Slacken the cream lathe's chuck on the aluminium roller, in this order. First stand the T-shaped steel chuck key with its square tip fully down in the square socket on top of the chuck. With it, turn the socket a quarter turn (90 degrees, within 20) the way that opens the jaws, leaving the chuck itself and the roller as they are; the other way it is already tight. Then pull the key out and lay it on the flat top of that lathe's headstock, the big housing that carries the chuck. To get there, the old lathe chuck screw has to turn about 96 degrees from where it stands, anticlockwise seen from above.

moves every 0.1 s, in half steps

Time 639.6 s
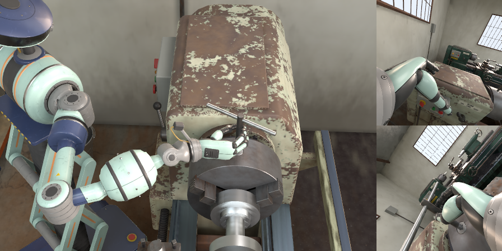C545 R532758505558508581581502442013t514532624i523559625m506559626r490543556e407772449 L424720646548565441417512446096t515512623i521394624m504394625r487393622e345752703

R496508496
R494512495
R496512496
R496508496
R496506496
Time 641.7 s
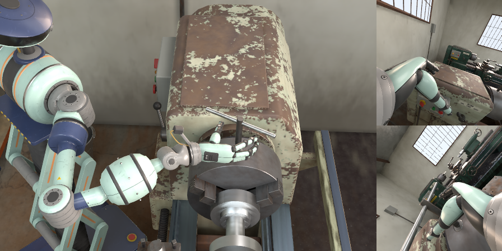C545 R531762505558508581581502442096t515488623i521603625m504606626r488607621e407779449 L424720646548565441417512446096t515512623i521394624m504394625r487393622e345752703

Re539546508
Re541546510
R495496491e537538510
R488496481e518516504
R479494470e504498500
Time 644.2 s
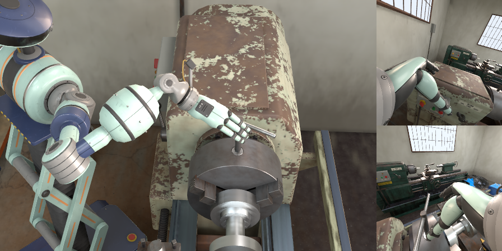C545 R525744498548583529566487426096t515488623i521605625m504606626r488607621e418737457 L424720646548565441417512446096t515512623i521394624m504394625r487393622e345752703

R503490514480524516500
R503494514483522514500
R505496515485522515500
R507498515485520515500
R507500515487520513500
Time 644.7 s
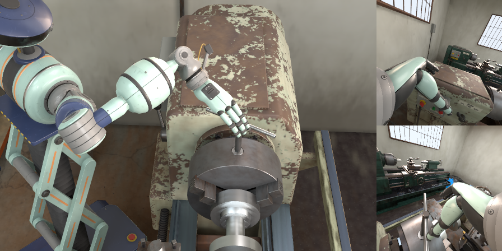C545 R527743502539592505552483416096t515488623i521605625m504606626r488607621e428722468 L424720646548565441417512446096t515512623i521394624m504394625r487393622e345752703

R506504517489518513500
R506506519491516511500
R505506515493512509500
R499502506
hold
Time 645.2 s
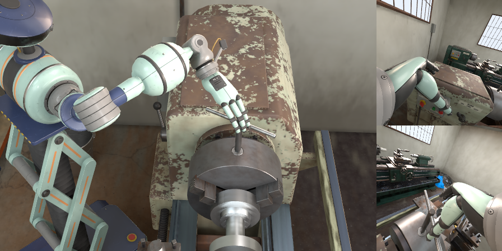C545 R529744506530595494543481412096t515488623i521605625m504606626r488607621e436715477 L424720646548565441417512446096t515512623i521394624m504394625r487393622e345752703

hold
hold
hold
hold
R498498498498500500500
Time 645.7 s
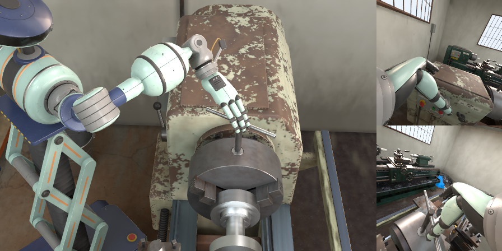C545 R528744506530595494543481412096t515488623i521605625m504606626r488607621e436715477 L424720646548565441417512446096t515512623i521394624m504394625r487393622e345752703

hold
hold
hold
hold
hold
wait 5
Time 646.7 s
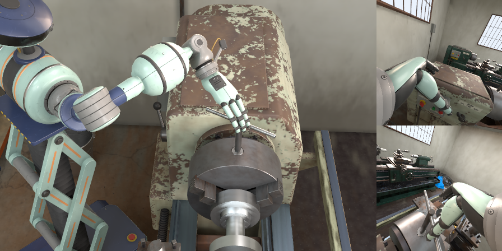C545 R528744506530595493543480412096t515488623i521605625m504606626r488607621e436715477 L424720646548565441417512446096t515512623i521394624m504394625r487393622e345752703

hold
hold
hold
hold
hold
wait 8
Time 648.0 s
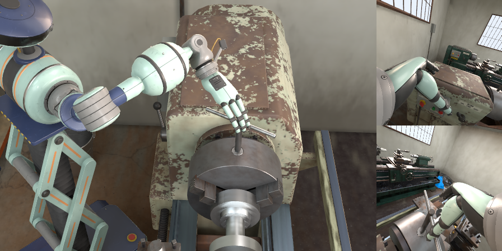C545 R528744506530595493543480412096t515488623i521605625m504606626r488607621e436715477 L424720646548565441417512446096t515512623i521394624m504394625r487393622e345752703

hold
hold
hold
hold
hold
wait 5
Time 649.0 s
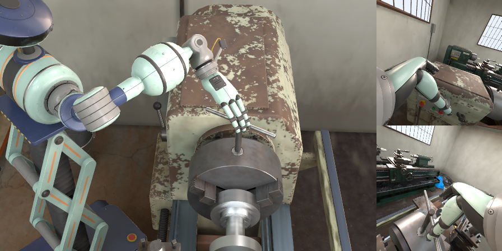C545 R528744506530595493543480412096t515488623i521605625m504606626r488607621e436715477 L424720646548565441417512446096t515512623i521394624m504394625r487393622e345752703

hold
hold
hold
hold
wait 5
R505532494501500506500
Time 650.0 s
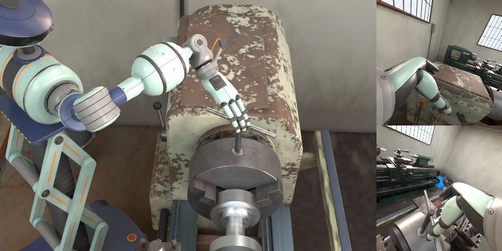C545 R528744506530595493543480412096t515488623i521605625m504606626r488607621e436715477 L424720646548565441417512446096t515512623i521394624m504394625r487393622e345752703

R515566493501500510500
R519582494501500514500
R519574494501498514500
R511546495497484508500
R500514496494470503500
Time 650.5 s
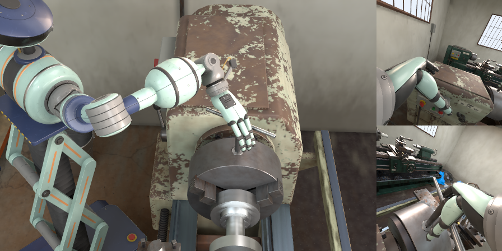C545 R533762506520598494549485414096t515488623i521605625m504606626r488607621e442720476 L424720646548565441417512446096t515512623i521394624m504394625r487393622e345752703

R494496495492462501500
R494494497492460501500
R498498498492458501500
R502500500492452503500
R502500504489440505500
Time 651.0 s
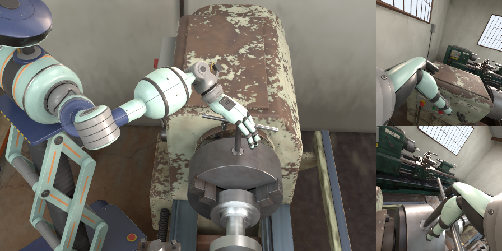C545 R533762506520598494578480440096t515488623i521605625m504606626r488607621e436724469 L424720646548565441417512446096t515512623i521394624m504394625r487393622e345752703

R499498508487426507500
R495496508485420505500
R493498513484420504500i503500500
R495504514488444503500t492501501i507498502
R496508516494468501500t488501501i510496503
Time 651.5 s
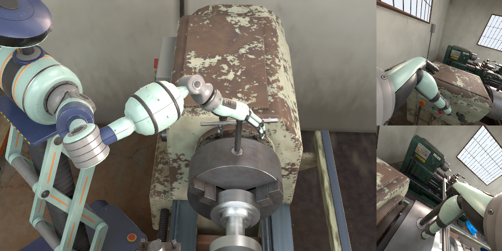C545 R533760506520598494598479492096t526485622i511609622m501608625r488607621e430732462 L423720645548565441417513446096t515512623i521394624m504394625r487393622e345752703

Rt488503501i512495503m502499500
Rt488505501i512494503
Rt488505501i513493504
Rt488506501i512493504
Rt489506501i511493503m502500500
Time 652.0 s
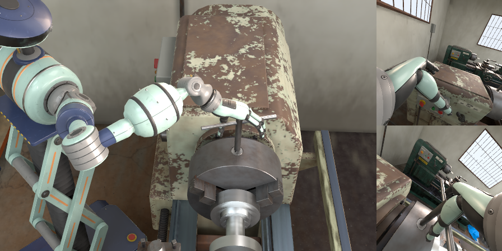C545 R533760506521598495598479496096t513488623i519608623m503607625r488607621e429733462 L423720645548565441417512446096t515512623i521394624m504394625r487393622e345752703

Ri510492503
Rt504499500
Rt507497500i505498501
R496504500t507497500i502499500
Ri500501500
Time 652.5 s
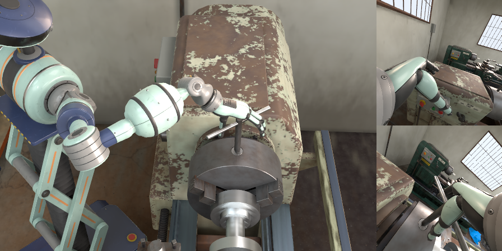C545 R533761508521598495598479499096t513488623i528602626m504607625r488607621e429733461 L424720646548565441417512446096t515512623i521394624m504394625r487393622e345752703

R496504500498494502500i499501500
R499504490494472503500i498502499
R502502482490454503500i498502499
R503502490492458503500
R503500506494474501500i499500500
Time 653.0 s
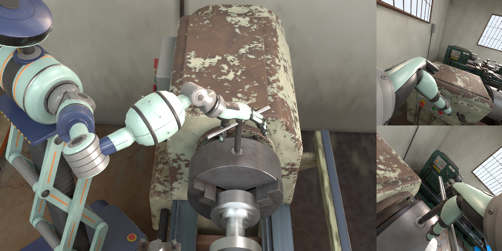C545 R534761506521598495595481524096t516488623i524604625m504607625r488607621e429738459 L424720646548565441417512446096t515512623i521394624m504394625r487393622e345752703

R506500521496488502500i499499501
R505500531i499499501
R497502532i499500500
R489502529i500501500
R482500522i501503499
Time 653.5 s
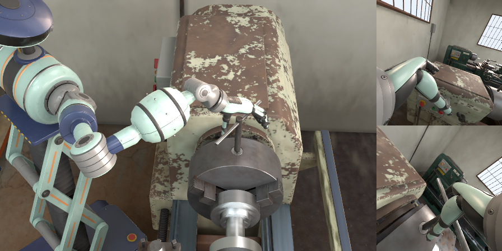C545 R535761511520598495594482529096t515488623i521603625m504607625r488607621e433738460 L424720646548565441417512446096t515512623i521394624m504394625r487393622e345752703

R478500518
R478498516
R479498514e527500511
R485500509
R492498503498502500500
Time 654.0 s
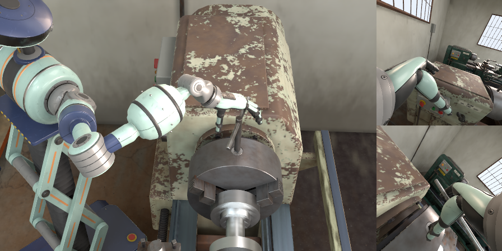C545 R531761516520598495594482529096t515488623i521607624m504607625r488607621e432738460 L424720646548565441417512446096t515512623i521394624m504394625r487393622e345752703

R496492500498510500500i501499501
R498480502500518500500i501498501
R496458502500522498500
R492440503498518498500
R486426503498510500500i499501500
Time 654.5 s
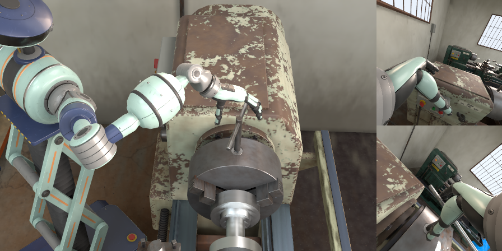C545 R531753517520598491597482516096t515488623i522605624m504607625r488607621e434732463 L424720646548565441417512446096t515512623i521394624m504394625r487393622e345752703

R484430502
R488456501
hold
hold
hold
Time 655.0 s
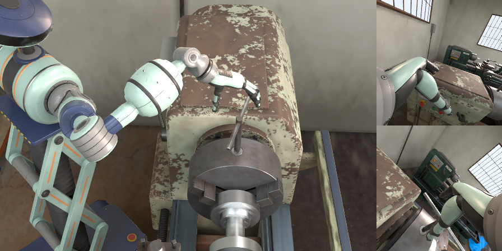C545 R529744518519598491597483514096t515488623i521604625m504607625r488607621e434729465 L424720646548565441417512446096t515512623i521394624m504394625r487393622e345752703

hold
hold
Ri501502500r500498501
R496498496r500475501
Ri502501500m501500500r501445484
Ri502501500m502500500r502441458
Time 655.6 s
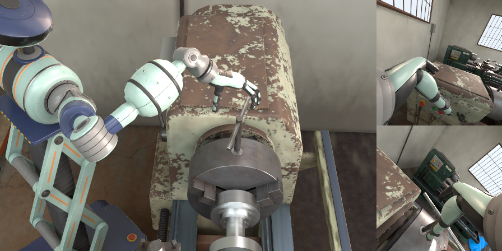C545 R529744518519598491597482515096t515488623i522605624m504607625r488591623e434729465 L424720646548565441417512446096t515512623i521394624m504394625r487393622e345752703

Rr502462446
hold
hold
Rr500500496
R496498496502502498500t500502501i500498501m500497500
